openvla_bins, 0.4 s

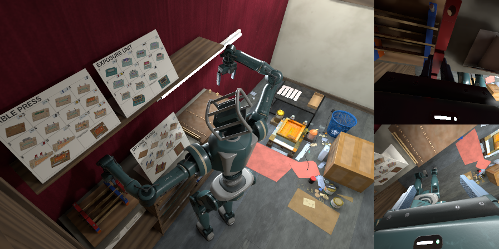R 251 -289 1515, 1 67 74, 84 -41 36, 110. L -423 338 1394, 3 67 74, 66 -57 49, 19. Base. Camera 1430, -1 -67 -74

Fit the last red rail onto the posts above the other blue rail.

128 128 128 128 128 128 255 122 131 137 128 126 126 1 128 128 128
